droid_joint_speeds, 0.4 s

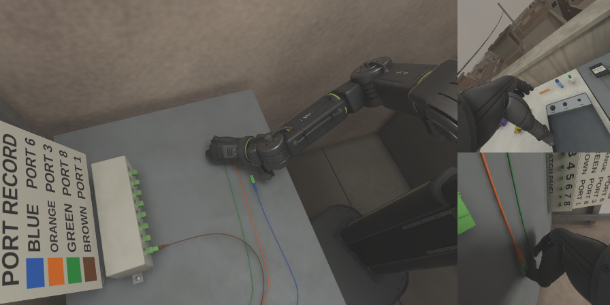R joints -40 31 19 115 -20 -59 26, 266 -545 2, -21 -65 -73, 93 -36 5, 1, tips 14 29 90, 15 47 91, 5 38 53, -9 36 47, -18 35 43. L joints 148 29 -121 101 105 -67 64, 507 92 475, 0 0 -100, -100 0 0, 81, tips 13 10 103, 18 -89 104, 3 -90 105, -11 -90 102, -24 -88 86. Torso joints 762. Base. Camera 495 -247 744, -30 -32 -90, -79 62 4

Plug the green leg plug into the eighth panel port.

[-0.31, 0.06, 0.20, 0.10, 0.24, 0.55, -0.28, 0.99, 0.000, -0.005, 0.004, -0.003, 0.009, 0.006, 0.000, 0.000, 0.000, 0.000, 0.000, 0.000, 0.000, 0.000, 0.000, 0.00, 0.01, 0.00, 0.01, 0.00, 0.00, 0.00, 0.00, 0.000, 0.000, 0.000, 0.000, 0.000, 0.000, 0.000, 0.000, 0.000, 0.000, 0.000, 0.000, 0.000, 0.000, 0.000, 0.000, 0.000, 0.000, 0.000]
